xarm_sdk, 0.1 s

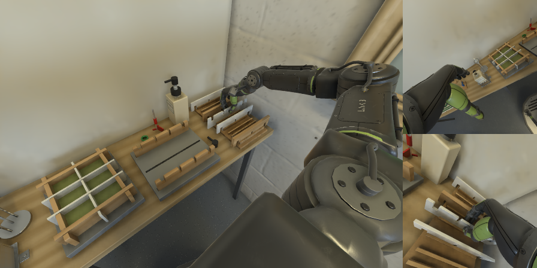R 482 -559 823, 0 1 -100, 100 -5 0, 14, tips 15 32 124, 24 61 125, 6 61 125, -10 40 66, -22 39 60. L 250 258 1177, 0 0 -100, -100 0 0, 96, tips 15 12 123, 21 -106 124, 4 -106 125, -13 -107 122, -28 -104 102. Base. Head -41 47. Camera 80 -54 1341, 51 -45 -73, -66 -75 0
right.set_servo_cartesian([481.7, -559.2, 823.4, 179.8, -0.4, 87.0])
right.set_gripper_position(123)
right.move_thumb(15.4, 32.2, 124.0)
right.move_index(23.6, 61.2, 125.2)
right.move_middle(6.1, 61.0, 125.1)
right.move_ring(-9.9, 40.2, 65.8)
right.move_little(-21.7, 39.2, 59.6)
left.set_servo_cartesian([249.6, 258.4, 1176.5, -180.0, 0.0, -90.0])
left.set_gripper_position(850)
left.move_thumb(15.0, 12.0, 123.1)
left.move_index(21.1, -105.6, 124.2)
left.move_middle(4.0, -106.2, 125.3)
left.move_ring(-12.6, -106.9, 121.5)
left.move_little(-28.2, -104.4, 102.2)
base.move(0.0, 0.0, 0.0)
head.move(-41.0, 47.1)

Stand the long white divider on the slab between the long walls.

right.set_servo_cartesian([481.3, -560.0, 822.3, 179.7, -0.4, 86.9])
right.set_gripper_position(65)
right.move_thumb(15.4, 35.1, 124.0)
right.move_index(23.6, 56.7, 125.2)
right.move_middle(6.1, 56.1, 125.2)
right.move_ring(-9.8, 40.0, 65.3)
right.move_little(-21.5, 39.2, 59.7)
left.set_servo_cartesian([249.3, 258.4, 1176.6, -180.0, -0.1, -90.0])
base.move(-0.1, -0.1, 0.0)
